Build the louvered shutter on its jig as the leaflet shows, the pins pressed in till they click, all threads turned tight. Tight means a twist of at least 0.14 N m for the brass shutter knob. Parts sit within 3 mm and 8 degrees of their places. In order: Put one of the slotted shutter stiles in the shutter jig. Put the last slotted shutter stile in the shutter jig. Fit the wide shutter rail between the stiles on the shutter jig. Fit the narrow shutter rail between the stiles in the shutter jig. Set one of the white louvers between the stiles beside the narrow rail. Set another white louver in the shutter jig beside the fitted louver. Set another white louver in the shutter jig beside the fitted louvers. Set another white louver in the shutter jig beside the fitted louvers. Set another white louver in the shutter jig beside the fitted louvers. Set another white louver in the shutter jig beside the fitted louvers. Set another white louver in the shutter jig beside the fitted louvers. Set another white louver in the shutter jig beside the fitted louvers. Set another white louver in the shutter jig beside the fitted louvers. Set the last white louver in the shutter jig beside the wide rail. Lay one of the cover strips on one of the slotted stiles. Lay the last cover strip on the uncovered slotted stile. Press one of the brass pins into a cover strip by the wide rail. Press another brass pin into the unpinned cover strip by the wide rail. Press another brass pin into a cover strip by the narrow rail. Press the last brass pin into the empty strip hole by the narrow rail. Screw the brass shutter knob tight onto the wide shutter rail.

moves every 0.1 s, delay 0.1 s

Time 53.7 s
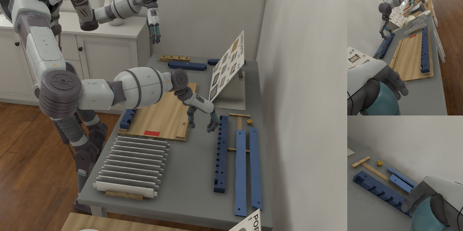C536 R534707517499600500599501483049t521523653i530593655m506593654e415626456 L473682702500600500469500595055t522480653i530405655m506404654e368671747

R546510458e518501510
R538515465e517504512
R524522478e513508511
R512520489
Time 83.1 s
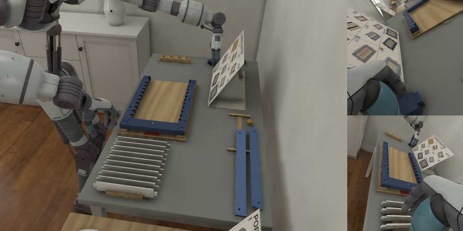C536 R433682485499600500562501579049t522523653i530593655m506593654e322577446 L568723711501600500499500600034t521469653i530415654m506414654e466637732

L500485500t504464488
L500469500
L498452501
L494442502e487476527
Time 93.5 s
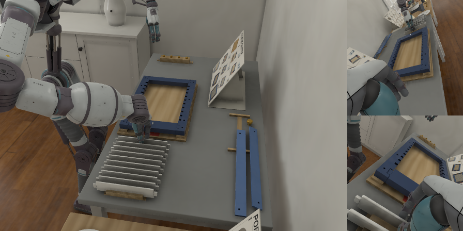C536 R468717511499600494518506598005t521545653i530572654m506570654e381609441 L472681703501600500470500595050t522477653i529407655m506407654e390565779

Ri500496500m499500500
Ri500496501m500501500
hold
Rt501506499i500498499m500497499
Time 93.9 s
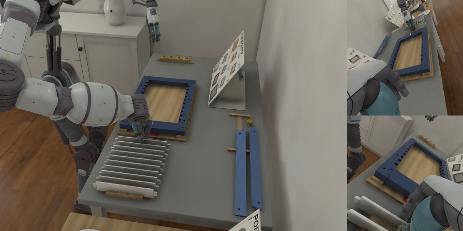C536 R468717511499600494518506598005t521543653i530568655m506569655e381609441 L472681703501600500470500595050t522477653i529407655m506407654e390565779

Rt502517495i499491495m500493497
Rt503527490i499485492m501490496
Rt503528489i499483492m501490496
R500492500i499482492m501490495
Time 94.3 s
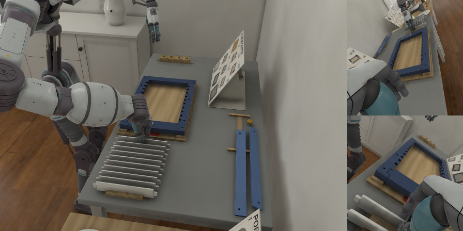C536 R468717511499600494518506598000t521546653i530567654m506567654e381609441 L472681703501600500470500595050t522477653i529407655m506407654e390565779

R500478501
R503468509501500500500
R505466525502500500500
R509472543504500500500e517500503
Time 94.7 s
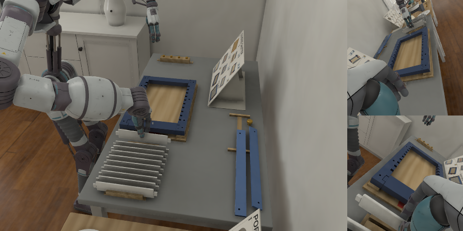C536 R468709512500600495518505598000t521546653i528567654m506567654e379607440 L472681703501600500470500595050t522477653i529407655m506407654e390564779

R513480557507500499500e526506506
R515488563510500499500e531512508
R514495566512500498500e531518510
R513498566513500498500e531522513
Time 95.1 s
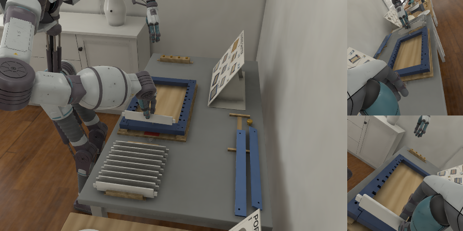C536 R474700537501600505518495598000t521546653i528567654m506567654e388609442 L472681703500600500470500595050t522477653i529407655m506407654e390565779

R513499566514500497500e531525515
R514500566514500497500e531527517
R513502567515500498500e531530520
R515500567515500497500e530531523
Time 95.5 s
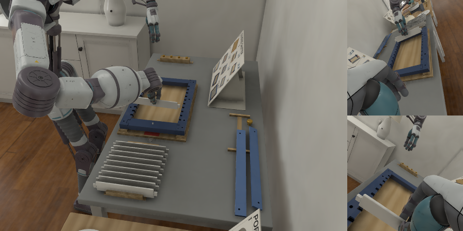C536 R480700565504597523517476596000t521546653i528567654m506567654e402619448 L472681703500600500470500595050t522477653i529407655m506407654e390565779

R514503566514500497500e529535526
R514504566513500497500e529538529
R515503567513500497500e529538533
R514505565511501498500e529535535
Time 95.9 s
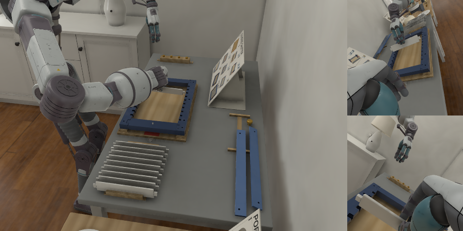C536 R486700589506592539516460590000t521546653i528567654m506567654e415632458 L472681703500600500470500595050t522477653i529407655m506407654e390565779

R513508562508501498500e530530537
R510513551
R508517534
R504516518501501499500
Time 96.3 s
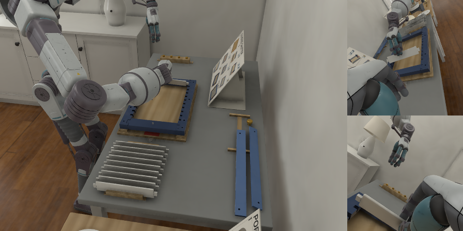C536 R492703616508587549515450585000t521546653i528567654m506567654e428644473 L472681703500600500470500595050t522477653i529407655m506407654e390565779

L499500499
hold
hold
R500501500
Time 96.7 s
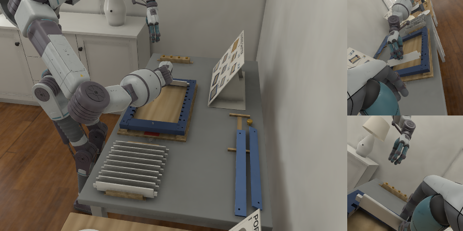C536 R493706619509586550515449585000t521546653i528567654m506567654e430648476 L472681702501600500470500595050t522477653i529407655m506407654e390565779

hold
hold
R501501500
hold
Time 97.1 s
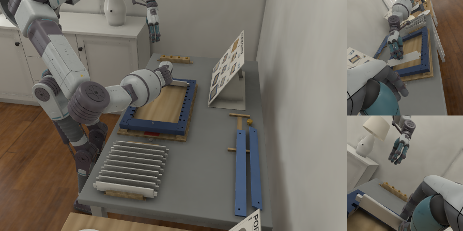C536 R493707619509586550515449585000t521546653i528567654m506567654e430648476 L472681703501600500470500595050t522477653i529407655m506407654e390565779

R501500500t502526490
hold
hold
R499502502500499499500
R498503503500498497500
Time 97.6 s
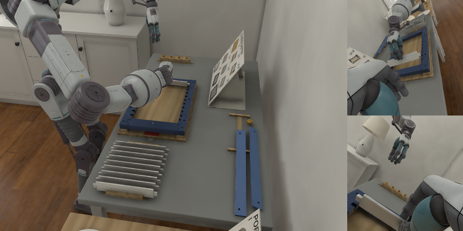C536 R493707619509586550515449585000t521546653i528567654m506567654e430648477 L472681703501600500470500595050t522477653i529407655m506407654e390565779

R498506505
R500507505
R501509506
R502510506
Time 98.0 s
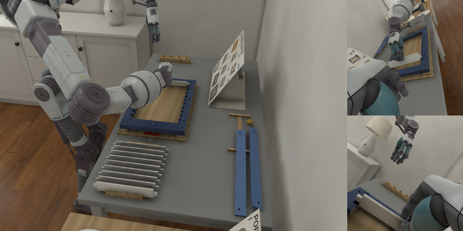C536 R493709621510586550513449585000t521546653i528567654m506567654e429650478 L472681703501600500470500595050t522477653i529407655m506407654e390565779

R501512507e501508508
R501513507e501508508
R501512506e501508507
R501510505e500507506
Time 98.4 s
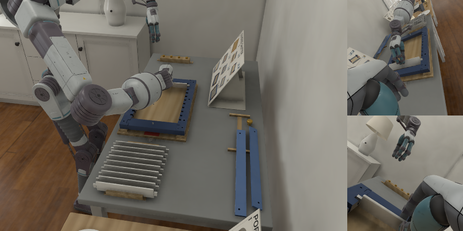C536 R493714623510586550513449585000t521546653i528567654m506567654e430654482 L472681703501600500470500595050t522477653i529407655m506407654e390565779

Re500503503
hold
hold
hold
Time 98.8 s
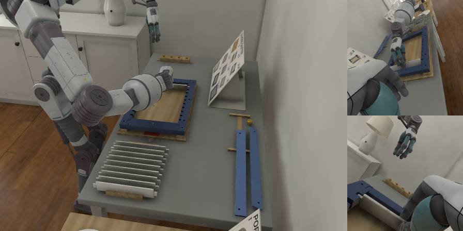C536 R493716625510586550513449585000t520546653i528567654m506567654e430655483 L472681703501600500470500595050t522477653i529407655m506407654e390565779

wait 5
R500499500t501513495i501491496m500495498
Rt500501500i500499500m500499500
R500498500t500499500i500501500m500501500
R499498499
Rt500500499i500501499m500501499
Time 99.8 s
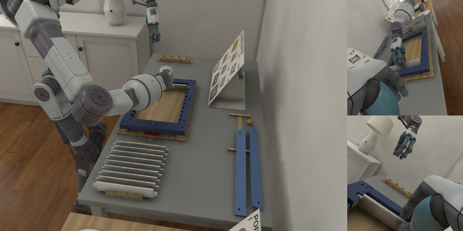C536 R493716625510586550513449585003t520544653i528568654m506568655e430655483 L472681703501600500470500595050t522477653i529407655m506407654e390565779

R500498498i500501500m500501500
R499490495t500497500i499504500m500504500
R498481489t500496500e499486487
R497477482t500497500i500503500m500503500e496482482
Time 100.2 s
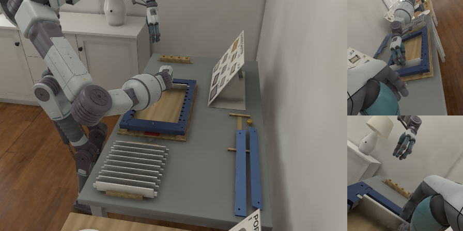C536 R493714624510586550513449585006t520543652i528570654m506570654e430654482 L472681703501600500470500595050t522477653i529407655m506407654e390565779

R495478475t501500500i501502500m500503500e491482478
R492482462498500501500i502502500e482480472
R489487449496500501500e474477466
R488491440493500501500e471472464
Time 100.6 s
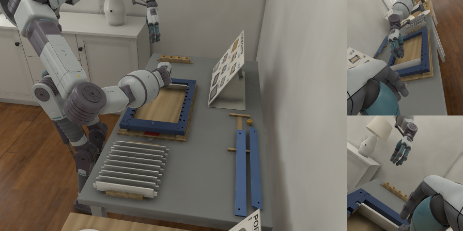C536 R491705613511587549513450586012t521541653i529573654m506574654e426646472 L472681703500600500470500595050t522477653i529407655m506407654e390565779

R487495438491500502500e472469465
R488497438490500503500e474466469
R487499438488500503500e474466472
R488499438488500503500e473467475
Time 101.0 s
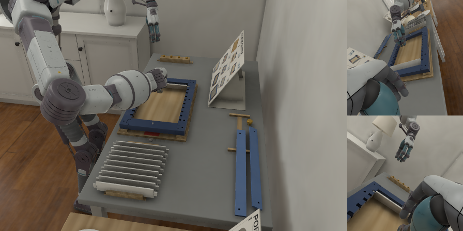C536 R485703588509592539514460591012t521542653i529574654m506574654e414633458 L472681702501600500470500595050t522477653i529407655m506407654e390565779

R487501437487500503500e472469477
R487500437487500503500e472471480
R487500437487500503500e472473482
R487501437488500504500e472475485
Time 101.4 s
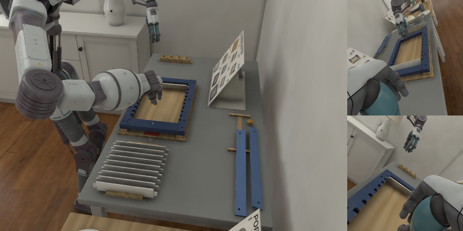C536 R479702562506597522516477596012t521542653i529574654m506574654e401620448 L472681703501600500470500595050t522477653i529407655m506407654e390565779

R488501437488500504500
R488501437487500503500
R488502437488500503500
R488503437490501503500
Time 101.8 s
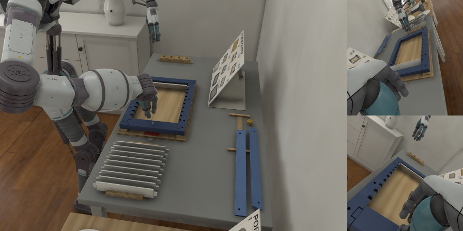C536 R474703536502600506517493598012t521542653i529574654m506574654e389611443 L472681703501600500470500595050t522477653i529407655m506407654e390565779

R488506438492501502500
R488510445494500501500e478487495
R491513455496500501500
R495517474
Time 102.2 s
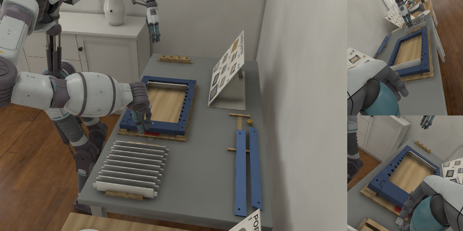C536 R468705511500600495518505598012t521542653i529574654m506574654e377605440 L472681703501600500470500595050t522477653i529407655m506407654e390565779

R498522489
R500525499
R501523500
R500515501
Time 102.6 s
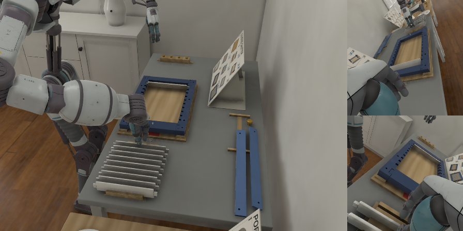C536 R467713503499600494518506598012t521542653i529574654m506574654e376606440 L472681703501600500470500595050t522477653i529407655m506407654e390565779

R500505500
hold
hold
hold
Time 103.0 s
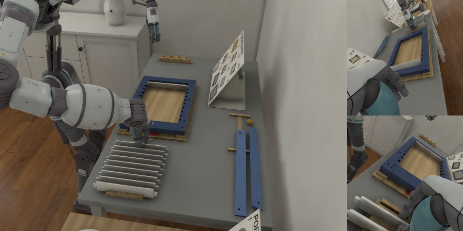C536 R467717504499600494518506598012t521542653i529574654m506574654e378608440 L472681703501600500470500595050t522477653i529407655m506407654e390565779

Rm500499500
Rt500503500i500497500m500495500
hold
Ri500496500m500495500
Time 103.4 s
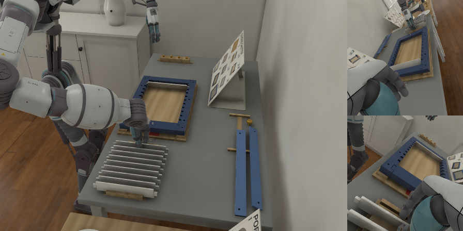C536 R467717504499600494518507598011t521542653i529574654m506573654e378608440 L472681703501600500470500595050t522477653i529407655m506407654e390565779

Rt500503500i500496500m500495500
Rm500495500
Rt500498501i500496501m500501500
Rt500498500i500496500
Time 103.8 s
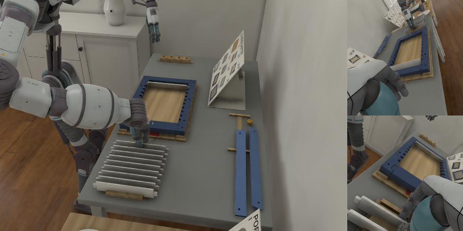C536 R467717504499600494518506598004t521544653i529570654m506568655e378608440 L472681703501600500470500595050t522477653i529407655m506407654e390565779

Rt500501500i500499500m500498499
Rt501513496i500495497m500494498
Rt503524492i500489495m501490497
Rt504530488i500483492m501489495
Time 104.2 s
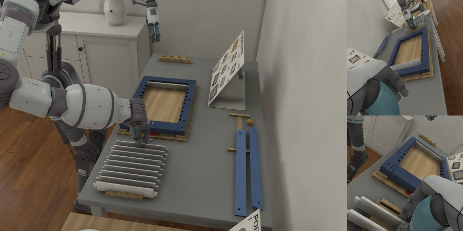C536 R467717504499600494518506598004t521543653i529567655m506568655e378608440 L472681703501600500470500595050t522477653i529407655m506407654e390565779

R500498500
R500486500
R501472503
R504466516501500500500i497484493
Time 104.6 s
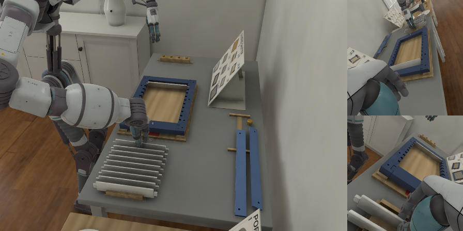C536 R467716504499600494518506598000t522546653i532566654m506567655e377607440 L472681703501600500470500595050t522477653i529407655m506407654e390565779

R507468533503499500500
R510477550505499499500e519502503
R513485560508500498500e526507505
R515491565511500498500
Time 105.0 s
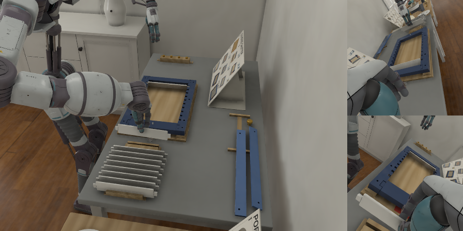C536 R469702516500600497517503598000t522546653i529567654m506566655e379606440 L472681703501600500470500595050t522477653i529407655m506407654e390565779

R514496566514499498500
R514498565515499497500
R513500565515500497500e529524513
R514500566515500496500e530525515
